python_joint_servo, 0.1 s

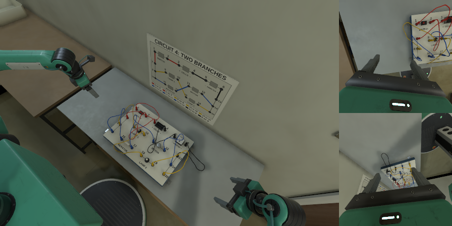R joints 128 86 -120 110 -62 82 123, 475 -427 256, 8 45 -89, -99 17 0, 90. L joints 115 75 -108 126 -87 81 -147, 479 343 234, 20 -8 -98, -30 -95 2, 90. Torso joints 596. Base. Camera 262 -276 898, 45 28 -84, 61 -79 6
right.servo_j([2.242, 1.504, -2.096, 1.917, -1.083, 1.427, 2.145])
right.gripper.move(0.090)
left.servo_j([2.015, 1.306, -1.880, 2.197, -1.511, 1.413, -2.560])
left.gripper.move(0.090)
torso.move(0.596)
base.move(0.000, 0.000, 0.000)

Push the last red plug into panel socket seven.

right.servo_j([2.240, 1.503, -2.098, 1.917, -1.084, 1.424, 2.144])
left.servo_j([2.070, 1.406, -1.883, 2.141, -1.484, 1.515, -2.679])
torso.move(0.597)
